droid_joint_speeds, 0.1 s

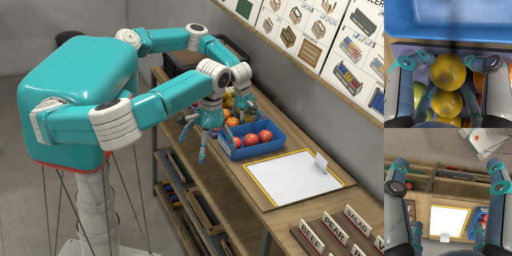R joints 111 57 -84 96 -64 92 151, 450 -177 285, 0 0 -100, 0 100 0, 126, tips 0 -73 123, 72 0 123, 0 72 123, -72 0 123. L joints 63 64 -64 99 -110 81 -50, 518 340 52, 22 11 -97, -14 -98 -14, 49, tips 0 32 123, 33 0 123, 0 -31 123, -33 0 123. Torso joints 455. Base. Camera 605 -1138 1011, -17 80 -57, 97 23 4

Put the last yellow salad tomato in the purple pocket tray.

[0.00, 0.00, 0.00, 0.00, 0.00, 0.00, 0.00, 0.00, 0.000, 0.000, 0.000, 0.000, 0.000, 0.000, 0.000, 0.000, 0.000, 0.000, 0.000, 0.000, 0.07, 0.06, 0.05, 0.07, 0.09, 0.10, 0.00, 0.56, 0.000, 0.028, 0.002, 0.000, 0.000, 0.000, 0.000, -0.016, 0.002, 0.000, 0.000, 0.000, 0.000, 0.000, 0.000, 0.00]
